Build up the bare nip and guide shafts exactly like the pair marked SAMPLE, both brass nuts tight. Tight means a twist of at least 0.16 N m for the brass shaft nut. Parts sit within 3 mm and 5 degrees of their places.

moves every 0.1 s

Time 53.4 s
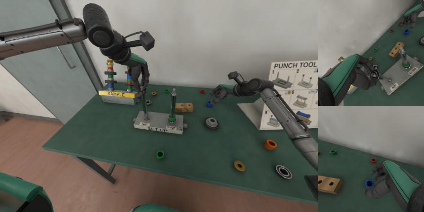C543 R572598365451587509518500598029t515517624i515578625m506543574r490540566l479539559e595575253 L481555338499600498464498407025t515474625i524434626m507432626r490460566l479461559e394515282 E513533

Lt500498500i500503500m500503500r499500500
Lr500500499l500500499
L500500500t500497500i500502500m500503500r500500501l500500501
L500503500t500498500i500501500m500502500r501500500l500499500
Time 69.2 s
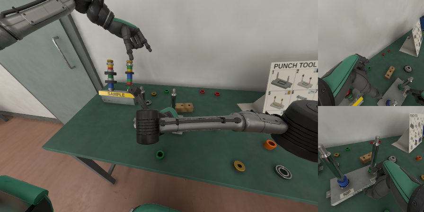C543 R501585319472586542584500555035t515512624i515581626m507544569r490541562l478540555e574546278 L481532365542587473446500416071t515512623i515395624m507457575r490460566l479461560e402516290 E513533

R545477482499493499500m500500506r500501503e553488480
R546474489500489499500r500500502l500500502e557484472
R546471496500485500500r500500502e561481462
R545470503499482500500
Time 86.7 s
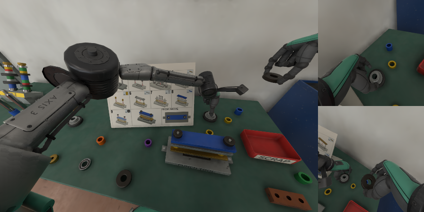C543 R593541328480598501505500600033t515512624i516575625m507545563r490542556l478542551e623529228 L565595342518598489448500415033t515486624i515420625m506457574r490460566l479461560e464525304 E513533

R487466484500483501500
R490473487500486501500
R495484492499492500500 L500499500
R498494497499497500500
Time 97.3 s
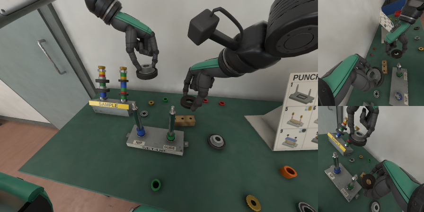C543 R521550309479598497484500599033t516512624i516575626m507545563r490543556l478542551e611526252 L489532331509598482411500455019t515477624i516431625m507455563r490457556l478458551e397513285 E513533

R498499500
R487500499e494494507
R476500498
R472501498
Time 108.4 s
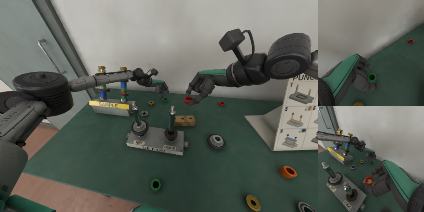C543 R523556317451587495489499599014t515526624i515566626m507545563r490543556l478542551e617533244 L506600379543587475449500414029t516484625i515423625m506457574r490460566l478461559e425538304 E513533

R476477470499495500500
R483483478499496500500
R491491488
R496497496
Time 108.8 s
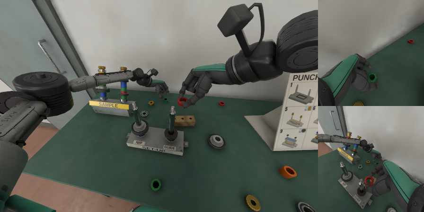C543 R517550309451587492484500599014t515526624i515566626m507545563r490543556l478542551e616529245 L506600379543587475449500414029t516484625i515423625m506457574r490460566l478461559e425538304 E513533

hold
hold
R490501498500500501500
R481503497
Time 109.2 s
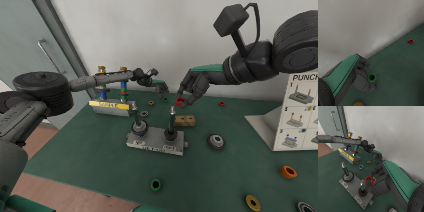C543 R514551309450586492484500599014t515526624i515566626m507545563r490543556l478542551e615529246 L506600379543587475449500414029t516484625i515423625m506457574r490460566l478461559e425538304 E513533

R481505497
R487507498 L500500500
R493512499
R498516499
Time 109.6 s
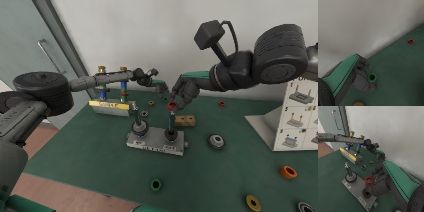C543 R510554308450587492484500599014t515526624i515566626m507545563r490543556l478542551e613530250 L506600379543587475449500414029t516484625i515423625m506457574r490460566l478461559e426538304 E513533

R500516499
R500515500
R500521500e503506497
R500530500
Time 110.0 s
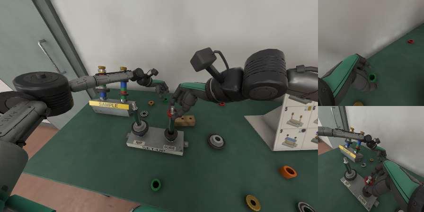C543 R510563308450587492484500599015t515526624i515566626m507545563r490543556l478542551e614533250 L506600379543587475449500414029t516484625i515423625m506457574r490460566l478461559e426538304 E513533

R500540501
R500546501
R500545500
R500540500
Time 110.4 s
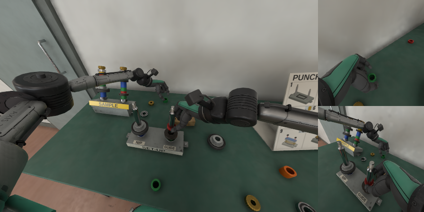C543 R510581308450587492484500599015t515525624i515566625m507545563r490543556l478542551e614541249 L506600379543587475449500414029t516484625i515423625m506457574r490460566l478461559e425538304 E513533

R500529500e499511499
R499517500e499505500
R499507500
hold
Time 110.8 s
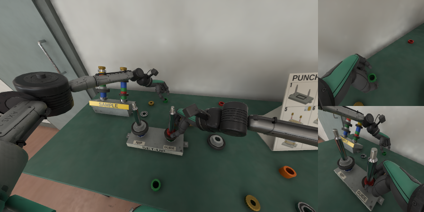C543 R510588308450587492484500599015t515525624i515566625m507545563r490543556l478542551e614545248 L506600379543587475449500414029t516484625i515423625m506457574r490460566l478461559e425538304 E513533

hold
hold
R500500501t501513497i501488496 L499508501t500497500i500502500
R503500501t500505499i500496499 L499515502t500495500i500504500
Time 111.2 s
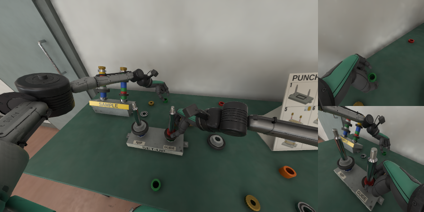C543 R510588308451587492484500599015t516525624i515566625m507545563r490543556l478542551e614545248 L506602380543587475449500414027t516483625i515424625m506457574r490460566l478461559e426539305 E513533

R512497502t500499500i500501500 L499518501t500495500i500504500
R524494504i501501500 L499513501t500495500i500504500
R538494504500497500500t499499500i500502500 L500508500t500496500i500504500
R546498501500494500500t500494500i500507500m500499504r500498502l500499501 Lt500496500i500504500
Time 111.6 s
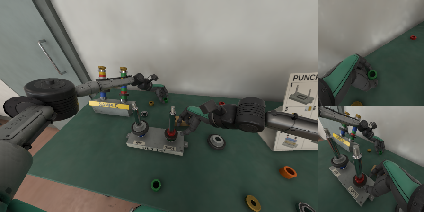C543 R521587309451587491481500598018t516524624i515568625m507545563r490543556l478542551e618543241 L506607380543587475449500414019t516477625i515429625m507457574r490460566l478461559e427543304 E513533

R549502499500491500500t500489500i500512500m500498507r500498506l501498505 Lt500495500i500504500
R548506497500488500500t500491500i500511500m500498507r500499505l500499504 Lt499495500i499504500
R548509497500487500500m500500506r500499503l501498504 Lt499500500i499500500
R548510497500487500500m500501504r500500502l501498503 Lt500494498i501506498m500500499r500500499
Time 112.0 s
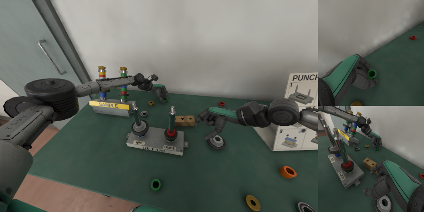C543 R542590308453587483466500594032t515514624i515580625m507543572r490540561l479539556e624541227 L506607380543587475449500414016t515475625i515431625m507457574r490460566l478461559e427543304 E513533

R547510497500487500500m500501503r500500502l501499503 Lt501487497i502513497m500500497r500500497l501500498
R544512496500488500500r500500502 L500497499t502483495i503517495
R531515497500491500500r500500502 L499487498m500500497r500500497l501499497
R518516498500494500500r500500502l500500501e500501499 L497475495500502500500t501483495m500500497r500500497
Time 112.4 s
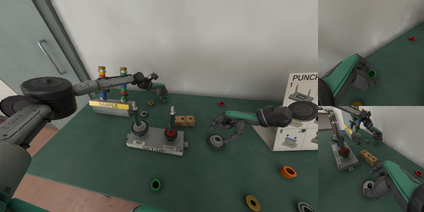C543 R558595306456586476453500588033t515513624i515580625m507544574r490540564l479539558e625543221 L506604379543587475448500414013t515473624i516433625m507457571r490460563l479461557e426542304 E513533

R506511499r500500502l500500501 L491467484500507500500t501486497i501514497m500500497r500500497l501500497
R501504500l500500501 L486465473500512500500t501488497i501512497m500500497r500500497l500500498e473482492
L482466467500515500500t501490498i501510498m500500497r500500497l500500498e471484490
L481467464499517500500t502488497i502512497m500500497r500499497l500500498e472487488
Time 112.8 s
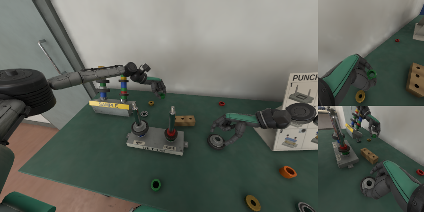C543 R559597306456586475451500587033t515513624i515580625m507544574r490540565l479539559e625543221 L500590368538587468435500424013t515473624i515432625m507457567r490460559l479460554e416534301 E513533

L482467463499517500500t502486496i502514496m500500497l500499498e474489487
L482466463500517500500t502484496i502516496m500500497l500499498e475491486
L482466463500517500500i502517495m500499498r499499499e478490486
L481468463499517500500l500499499e481492487
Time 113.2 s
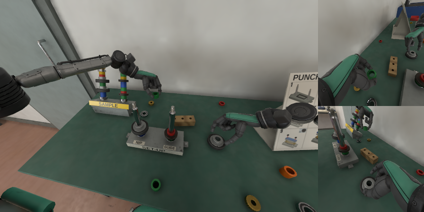C543 R559597306456586475451500587033t515513624i515580625m507544574r490540565l479539559e625543221 L493578354530587461421500439013t515473624i516433625m507456564r490459557l478459552e405530295 E513533

L481466463499517500500m500499499r500499499e482491486
L481468463499517500500e484492487
L482467464499517500500
L482467463499517500500i502516495r500499499
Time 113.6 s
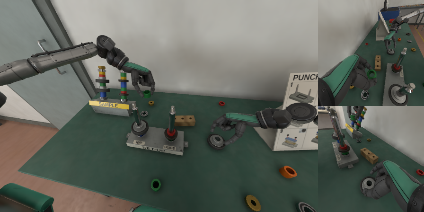C543 R559597306456586475451500587033t515513624i515580625m507544574r490540565l479539559e625543221 L484563337519587454408500462014t515473624i516433625m507455563r490458556l478459551e398526289 E513533

L481467463499517500500
L482468464499516500500
L485473471499513500500
L489481479499510500500
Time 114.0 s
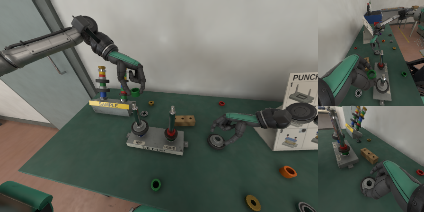C543 R559597306456586475451500587033t515513624i515580625m507544574r490540565l479539559e625543221 L477551324509587451402500481014t515473624i515433625m507455563r490457556l478459551e393525285 E513533

L495490488
L499496496500502500500t502486496i502513496
Lt502491498i501508498r499499500
Lt501493499i500506499
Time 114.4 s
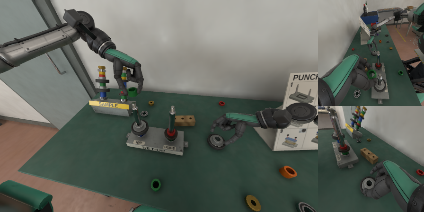C543 R559597306456586475451500587033t515513624i515580625m507544574r490540565l479539559e625543221 L476549322508587451401500484014t516473624i516433625m507455563r490457556l478459551e392525284 E513533

L500500498e500495500
L501502489m500500501
L502504480i501508498
L503507480499500500500
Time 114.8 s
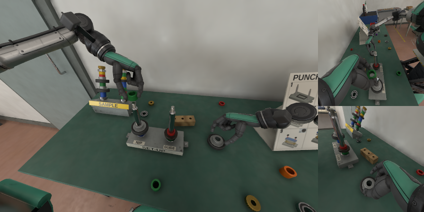C543 R559597306456586475451500587033t515513624i515580625m507544574r490540565l479539559e625543221 L476550317508587451401500484015t516474625i515432625m507455563r490457556l478459551e390524281 E513533

L502508486
L501512494
L500516498
L500517500
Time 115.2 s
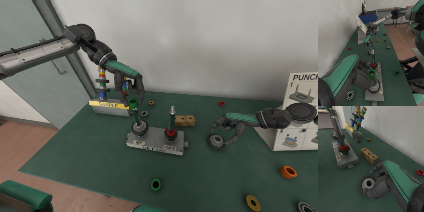C543 R559597306456586475451500587033t515513624i515580625m507544574r490540565l479539559e625543221 L477556314508586450401500484015t516474625i515432625m507455564r490457556l478459551e389526280 E513533

L500518500
L500525500
L500534499
L500540500
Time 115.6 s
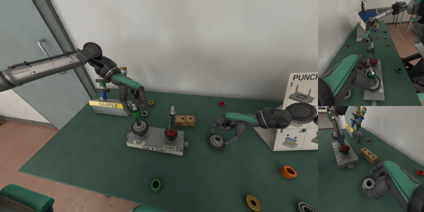C543 R559597306456586475451500587033t515513624i515580625m507544574r490540565l479539559e625543221 L477566314507586450401500485015t516474625i515433625m507455564r490457556l478459551e388529280 E513533

L500541500e499508500
L500532500e500504500
L500519500t500491498
L500507499
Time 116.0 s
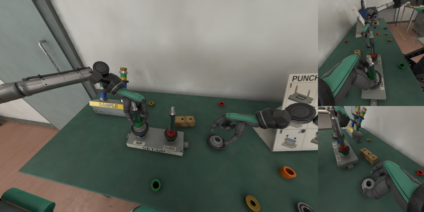C543 R559598307456587475451500587033t515513624i515580625m507544574r490540565l479539559e625543221 L477581314507586450401500485015t516474625i515433625m507455564r490457556l478459551e388532280 E513533

L500503499t499492498
Lt500492498
Lt500490497i501509498
R500500500t500503500i500497500 L500500500t500492498i501508498
